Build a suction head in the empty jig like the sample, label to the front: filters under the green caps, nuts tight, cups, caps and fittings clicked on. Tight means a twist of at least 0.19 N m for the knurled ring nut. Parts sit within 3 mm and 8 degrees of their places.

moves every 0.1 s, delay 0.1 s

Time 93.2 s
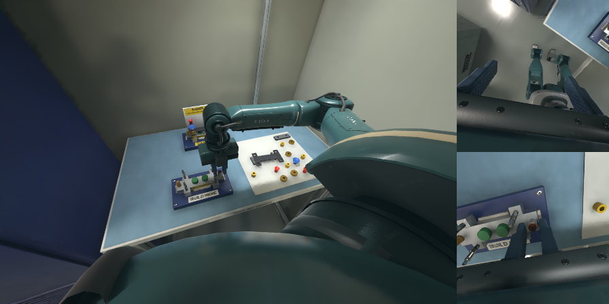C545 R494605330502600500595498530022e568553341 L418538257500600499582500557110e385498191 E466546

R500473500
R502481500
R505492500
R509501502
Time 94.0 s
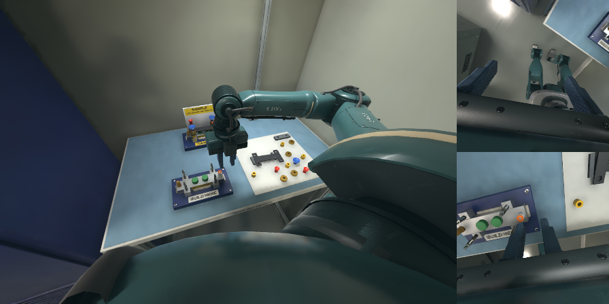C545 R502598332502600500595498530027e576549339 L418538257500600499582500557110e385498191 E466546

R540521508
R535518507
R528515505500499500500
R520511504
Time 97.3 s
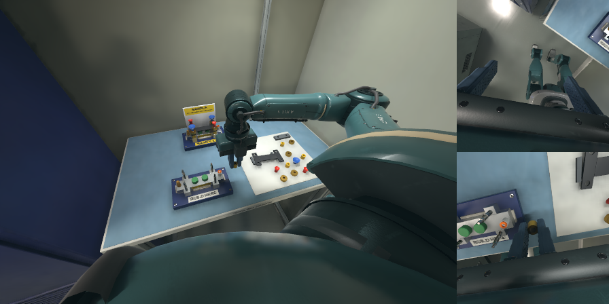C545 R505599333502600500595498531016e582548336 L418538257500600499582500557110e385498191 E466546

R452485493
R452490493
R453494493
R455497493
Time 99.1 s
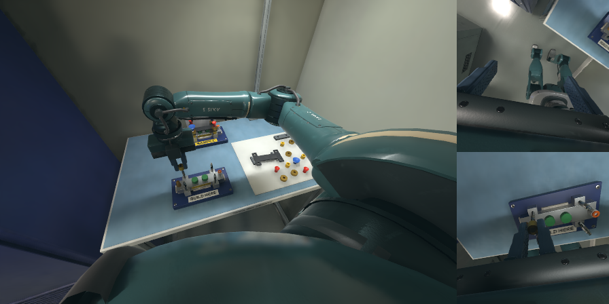C545 R464595327502600501595498531016e536551345 L418538257500600499582500557110e385498192 E466546

R500505500
R500506500
R500506500
R500505500
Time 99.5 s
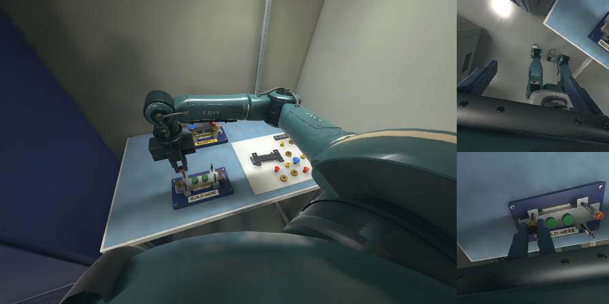C545 R464598327502600501595498531016e536552344 L418538257500600499582500557110e385498192 E466546

R500505500
R500506500
R500509500
R500500501500500500500
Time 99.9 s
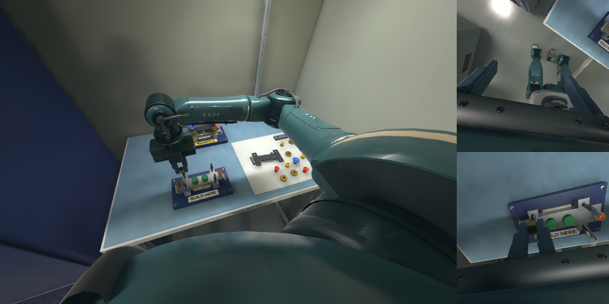C545 R464599327502600501595498531016e536553344 L418538257500600499582500557110e385498192 E466546

hold
hold
hold
hold
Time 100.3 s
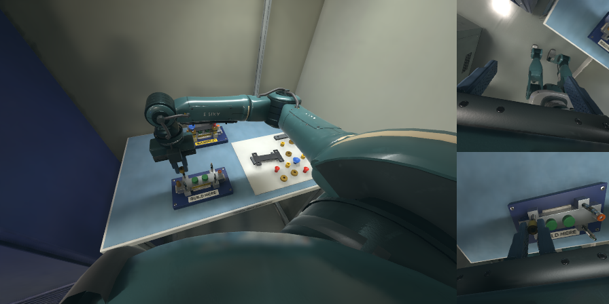C545 R464599327502600501595498531016e536552344 L418538257500600499582500557110e385498191 E466546

R500500500
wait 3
R500500499
hold
R500501499
R501501499
R501501500
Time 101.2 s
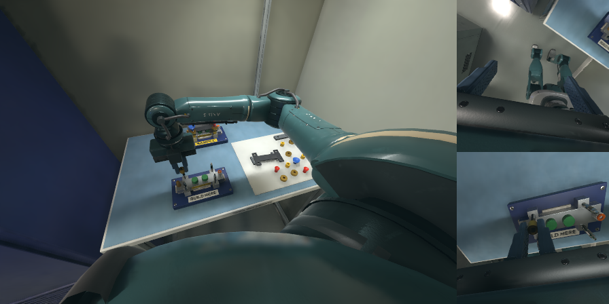C545 R464599327502600501595498531016e536552344 L418538257500600499582500557110e385498191 E466546

R501501501499500499500
R500501501
hold
R499500500
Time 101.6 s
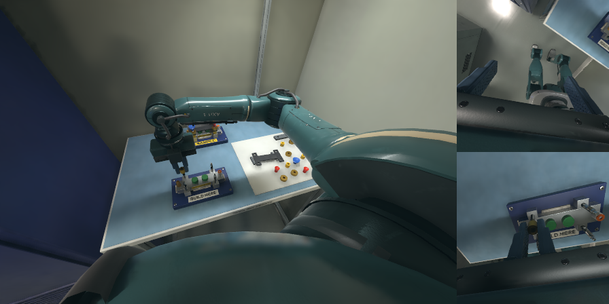C545 R464599327502600500595498531016e536552344 L418538257500600499582500557110e385498191 E466546

R499500499
R499502499
R500504499
R500505500
R500505500
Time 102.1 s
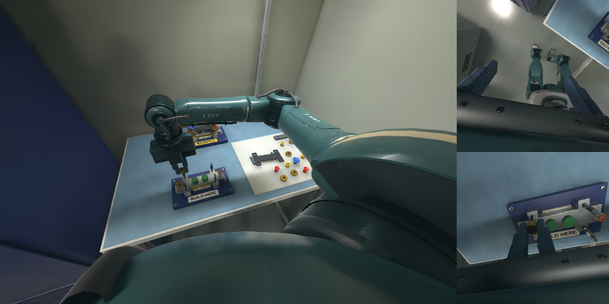C545 R464600327502600501595497531016e536553344 L418538257500600499582500557110e385498191 E466546

R500506500
R500506500
R500505500
R500505500
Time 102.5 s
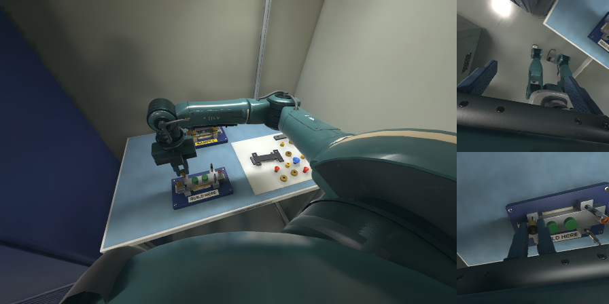C545 R464602327502600500595498531016e536554344 L418538257500600499582500557110e385498191 E466546

R500505500
R500507500
R500510500
R500500500
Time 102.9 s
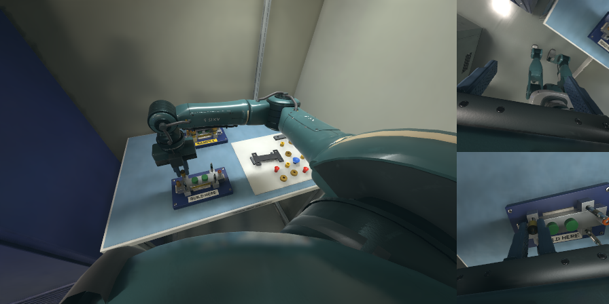C545 R464603327502600501595498531016e536554344 L418538257500600499582500557110e385498192 E466546

hold
hold
hold
hold
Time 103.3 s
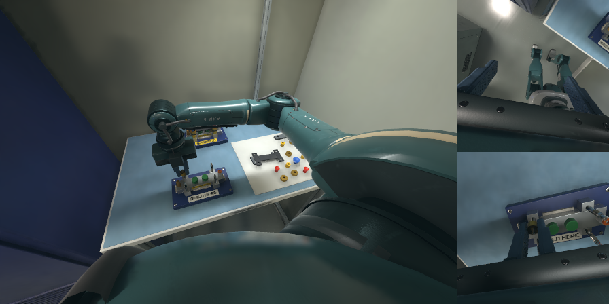C545 R464603327502600500595498531016e536554344 L418538257500600499582500557110e385498191 E466546

hold
R500501500
R500503500
R500505500
R500507500
R500509500
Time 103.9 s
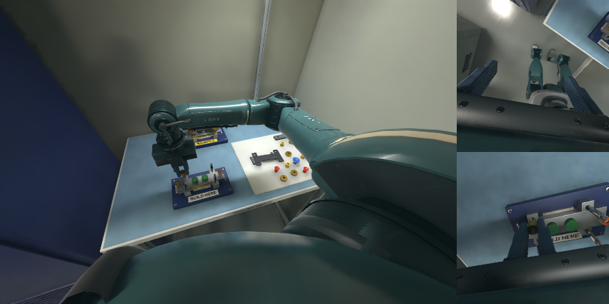C545 R464603327502600501595498531016e536554344 L418538257500600499582500557110e385498192 E466546

R500500501
R500500500
hold
hold
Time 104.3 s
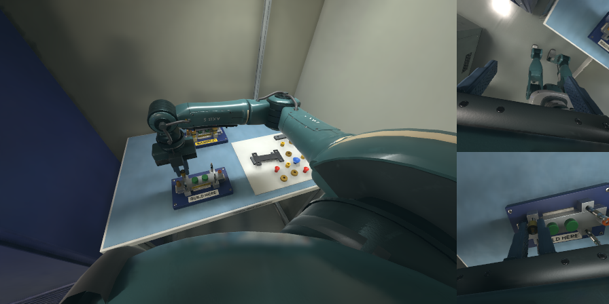C545 R464603327502600500595498531016e536554344 L418538257500600499582500557110e385498191 E466546

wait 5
R500500500
R500501501
R499501501
hold
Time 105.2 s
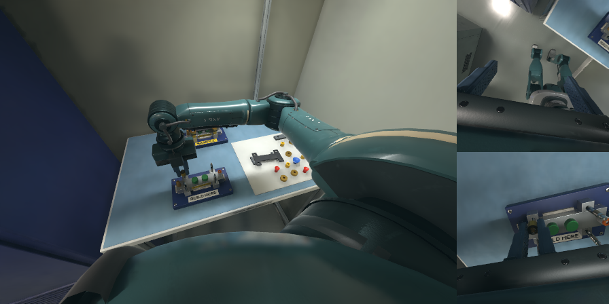C545 R464603327502600500595498531016e536554344 L418538257500600499582500557110e385498192 E466546

R499500499
R499500498
hold
R500500498
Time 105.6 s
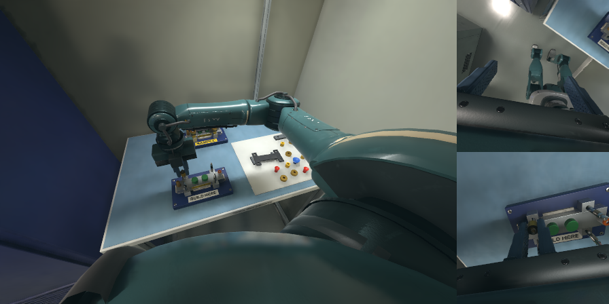C545 R464603327503600501595497531016e536554344 L418538257500600499582500557110e385498191 E466546

R501500498
R501500499
R501501500
hold
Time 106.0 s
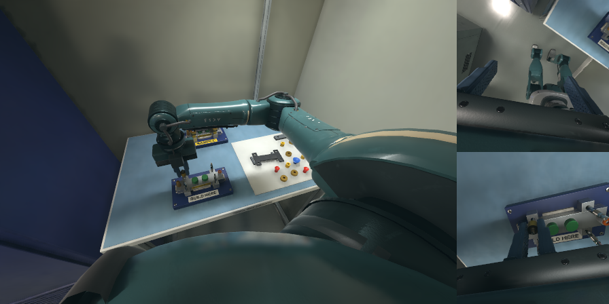C545 R464603327502600501595498531016e537554344 L418538257500600499582500557110e385498191 E466546

R500500501
hold
R499502500
R499504499
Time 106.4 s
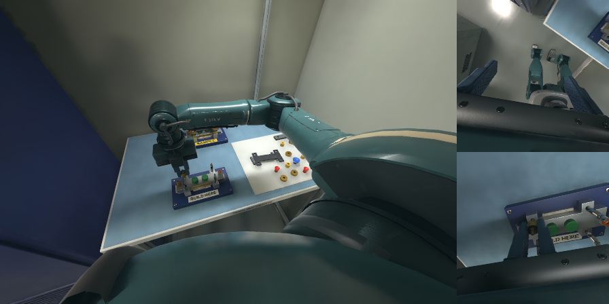C545 R464603327502600500595498531016e537554344 L418538257500600499582500557110e385498191 E466546

R500505499
R500504500
R500505500
R500505500
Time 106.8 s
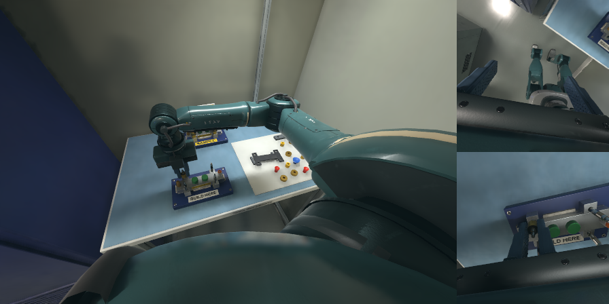C545 R464605327502600500595498531016e537555344 L418538257500600499582500557110e385498191 E466546

R500505500
R500505500
R500504500
R500504500
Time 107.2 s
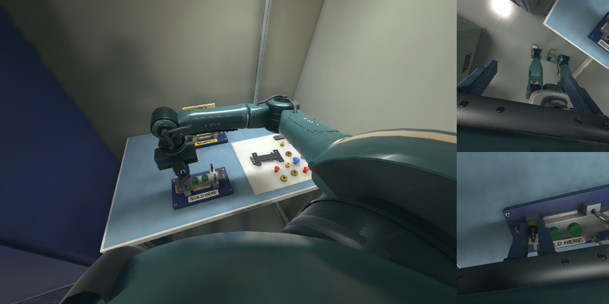C545 R464608327502600500595498531016e537556343 L418538257500600499582500557110e385498192 E466546

R500503500
hold
hold
R500500500
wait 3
R500500500500500500510
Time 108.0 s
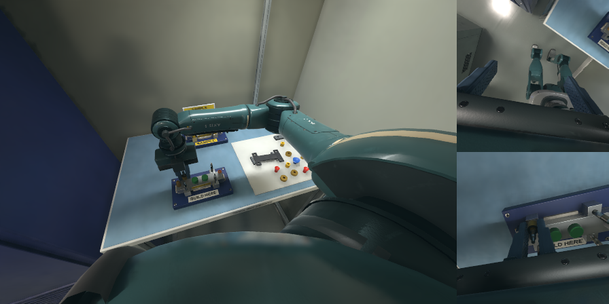C545 R464608327502600500595498531016e537557343 L418538257500600499582500557110e385498192 E466546

R500500500500500500508
hold
hold
R500499500
R500494500
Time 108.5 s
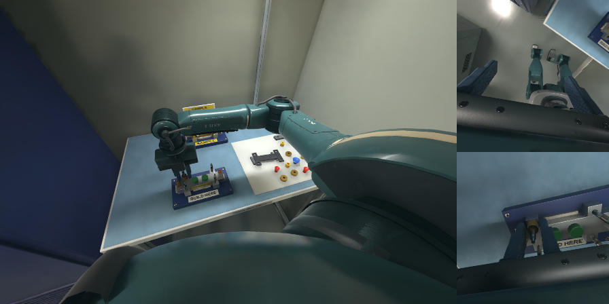C545 R464608327502600500595498531024e537557343 L418538257500600499582500557110e385498192 E466546

R500486500
R501475500
R504467501500500500503
R509468505
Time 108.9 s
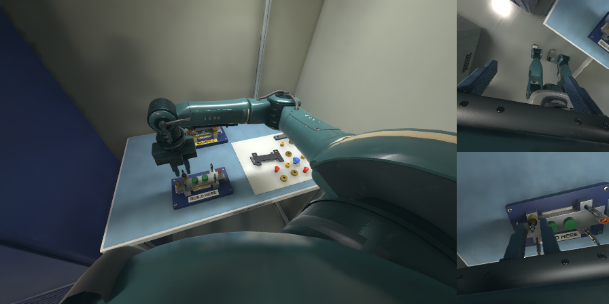C545 R465600327502600501595498531024e537554344 L418538257500600499582500557110e385498191 E466546

R517475509
R527488514
R536498519
R542506522
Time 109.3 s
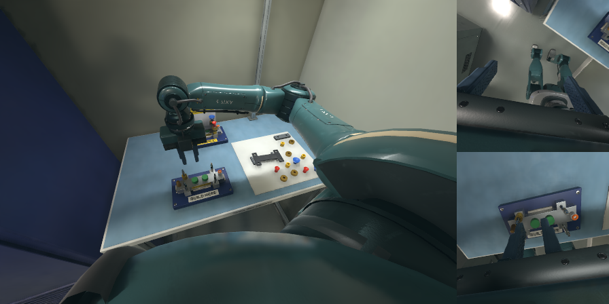C545 R474591332502600501595498531027e544549345 L418538257500600499582500557110e385498192 E466546

R544509523
R544510523
R544510524
R545510524
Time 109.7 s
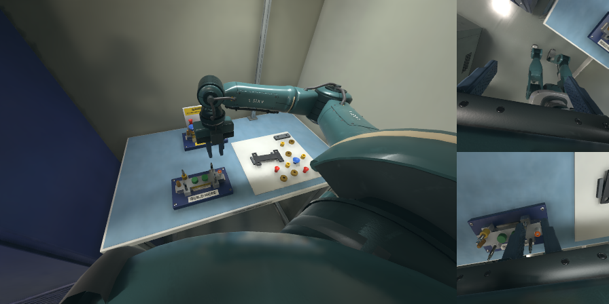C545 R493595342502600500595498531027e565549343 L418538257500600499582500557110e385498191 E466546

R545510523
R545510524
R546510525
R546509524
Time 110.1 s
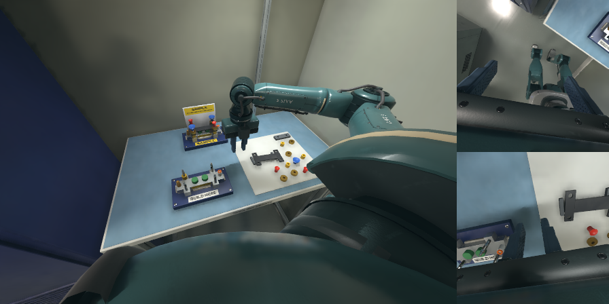C545 R513600353502600499595499531027e583547335 L418538257500600499582500557110e385498191 E466546

R546509524
R545510523
R545510523
R544509523
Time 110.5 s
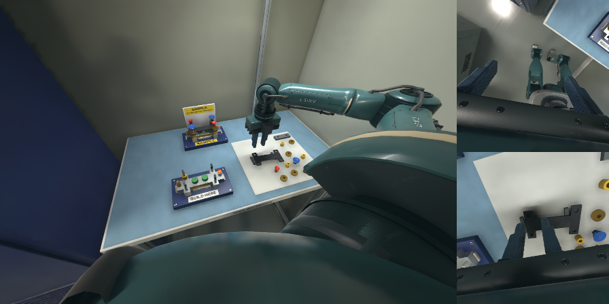C545 R533604363502600498595499531027e596544327 L418538257500600499582500557110e385498191 E466546

R545509523
R543509522
R538508520
R532506517
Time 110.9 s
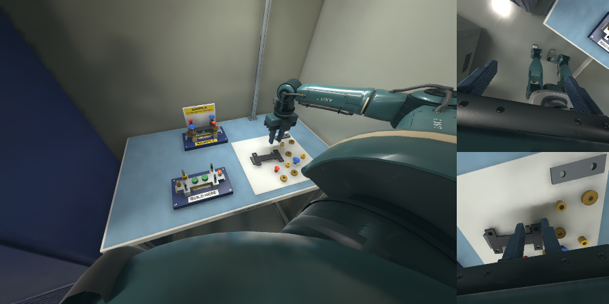C545 R552608373501600498595499531027e603541321 L418538257500600499582500557110e385498191 E466546

R524505512
R516504508
R509502505
R504500502
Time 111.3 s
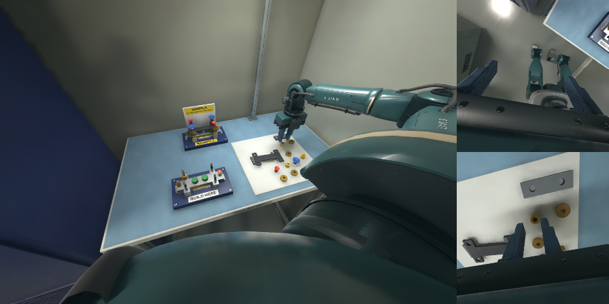C545 R561610378501600498595500531027e604540319 L418538257500600499582500557110e385498191 E466546

hold
R500500500
hold
R500501500
R499506500
R499512500
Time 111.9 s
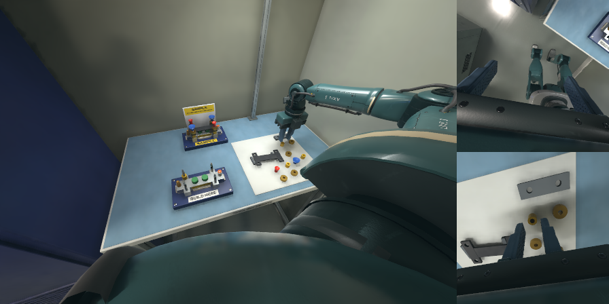C545 R562610378501600498595499531027e604540319 L418538257500600499582500557110e385498191 E466546

R500515500
R500515500
R500511500
R500507500
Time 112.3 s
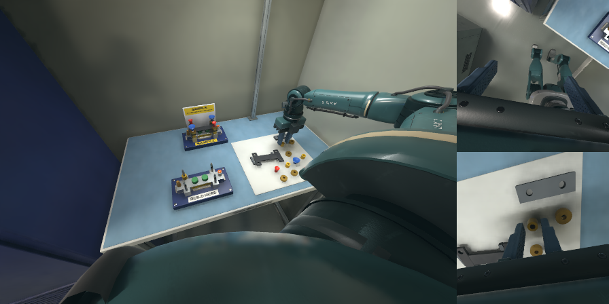C545 R562616378501600498595499531027e603541320 L418538257500600499582500557110e385498191 E466546

hold
hold
R499500500500499500473
hold
